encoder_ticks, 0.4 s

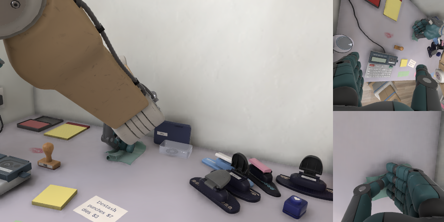R joints 29 42 71 -146 97 -128, 563 -537 28, 7 -10 -99, 54 -83 12, 0, tips 0 -9 178, 43 4 183, 14 4 183, -14 4 183, -43 4 183. L joints 74 -6 55 38 -115 106, 598 -119 270, -15 -40 -90, -40 -81 42, 156, tips 0 97 180, 43 -93 183, 14 -93 183, -14 -93 183, -43 -93 183. Torso joints 472. Camera -293 -282 426, 86 -43 -29, -43 -90 7
2383,2529,2854,388,3156,587,0,0,-9,178,43,4,183,14,4,183,-14,4,183,-43,4,183,2887,1984,2677,2485,741,3249,156,0,97,180,43,-93,183,14,-93,183,-14,-93,183,-43,-93,183,472

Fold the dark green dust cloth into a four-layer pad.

2381,2525,2843,385,3145,582,0,0,14,166,43,-6,178,14,-6,178,-14,-6,178,-43,-6,178,2890,1983,2671,2485,743,3248,156,0,97,180,43,-93,183,14,-93,183,-14,-93,183,-43,-93,183,472
